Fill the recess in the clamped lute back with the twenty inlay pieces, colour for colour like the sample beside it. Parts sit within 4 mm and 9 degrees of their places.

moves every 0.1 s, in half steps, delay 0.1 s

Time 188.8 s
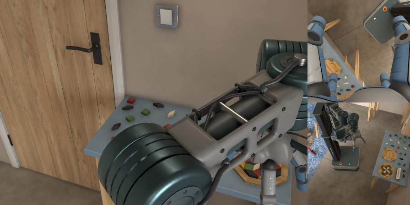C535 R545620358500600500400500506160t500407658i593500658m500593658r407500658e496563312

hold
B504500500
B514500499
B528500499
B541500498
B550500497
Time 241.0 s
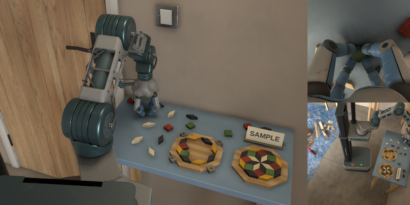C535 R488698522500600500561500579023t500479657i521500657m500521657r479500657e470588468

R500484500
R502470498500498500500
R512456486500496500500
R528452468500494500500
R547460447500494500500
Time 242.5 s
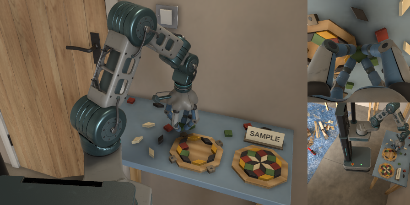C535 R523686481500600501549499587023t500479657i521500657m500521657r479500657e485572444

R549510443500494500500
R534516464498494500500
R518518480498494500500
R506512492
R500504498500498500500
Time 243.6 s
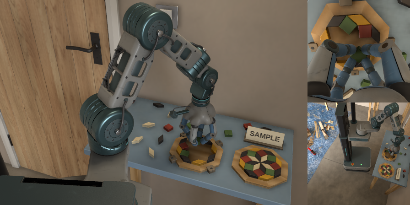C535 R534690468500600500542500591023t500479657i521500657m500521657r479500657e493572440

R498532498500508500500t500502499i495500498m500495498r505500498
R498522500i496500499m500496499r503500499
R498512500t500501500i499500500m500499500r501500500
Rt500499500i501500500m500501500r499500500
Rt500497500i503500500m500503500r497500500
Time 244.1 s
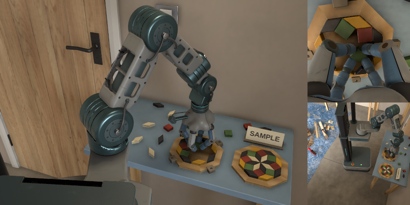C535 R534696468500600500547500588024t500478657i522500657m500522658r478500657e496575442

hold
hold
Rt500498500i502500500m500502500r499500500
Rr499500500
R500498500t500504500i495500500m500495500r504500500
R502486498504500502500t500509500i495500500
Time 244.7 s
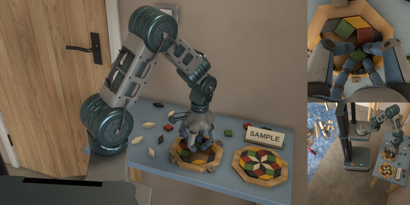C535 R534696468500600500547500588032t500475657i525500657m500525658r475500657e496575442

R502476498510498504500t500504500i495500500m500495500r504500500
R502478496516496506500t500504500i495500500m500494500r504500500
R504490496522494508500t500503500i496500500r504500500
R504500496524494508500t500501500i498500499m500498499r501500500
R504504496520496506500t500502499i497500498m500497498r503500499
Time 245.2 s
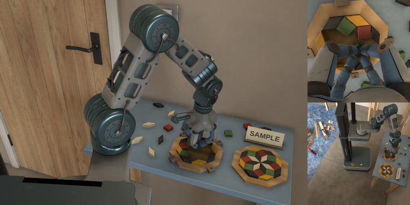C535 R535692468495599514544490589015t500483657i518500657m500517658r482500657e497573437

R500508498512498504500t500501500i498500499m500497499r502500499
R500510500504498502500i498500499m500497499r502500499
R494506508500496500500i498500500
R486502514500494500500
R480502518500492500500r501500500
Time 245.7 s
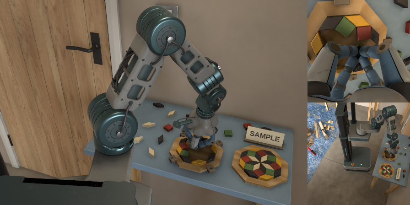C535 R534694469493598520541484590011t500484657i515500656m500514656r483500656e501573434

R480502518500492500500
R484502520
R486502520500498500500
R490502514500498500500
hold
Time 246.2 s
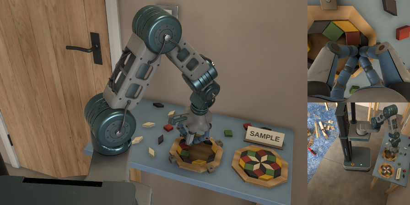C535 R530694473492598520537484592011t500484657i514500656m500514656r484500656e499573436

Rt500501500
hold
R500498502
R502488498
R500476498500502500500r501500500
R488466512494512500500t500497500i503500500m500503500r498500500
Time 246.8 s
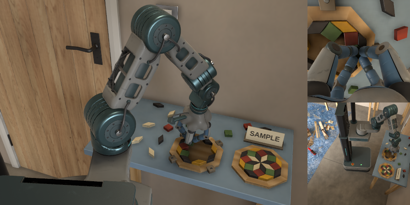C535 R529693474492598520537484592010t500485657i514500656m500514656r484500656e498573436

R474464532490520500500t500492500i509500501m500509501r493500501
R463476548488526500500t500489500i512500501m500512501r489500501
R457490553486526500500t500491501i510500501m500510501
R457498555486526498500
R455500555488526496500
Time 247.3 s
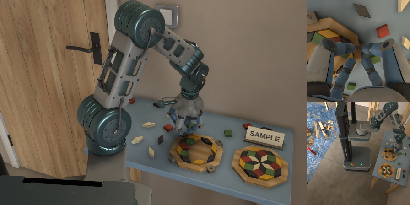C535 R522686482494599513553492585031t500475657i525500657m500524657r475500657e487571440

R455500555490526496500
R457500551490526496500
R467504540490524496500
R478506526490522496500
R492506510
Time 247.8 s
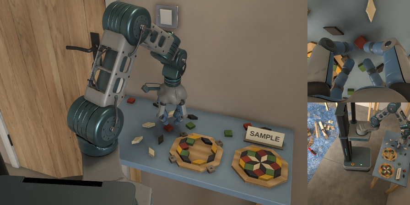C535 R511686495499600503571499570035t500473658i527500657m500527657r473500657e480574449

R498502504500504500500
hold
hold
R500530498500504500500
R500558498500508500500
